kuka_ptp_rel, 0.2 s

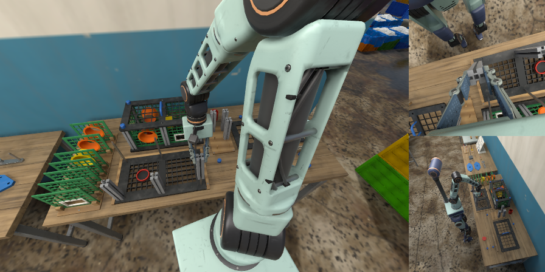R joints 30 13 33 132 -7 48 18, 321 8 274, -18 3 -98, 18 98 0, 32. Torso joints 446. Base. Head -20 50. Camera -8 109 818, 60 -22 -77, -34 -94 0

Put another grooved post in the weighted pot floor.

PTP_REL {A1 -3.26, A2 6.86, A3 -3.00, A4 1.58, A5 -5.41, A6 -7.55, A7 4.77}
GRIP(17.5)
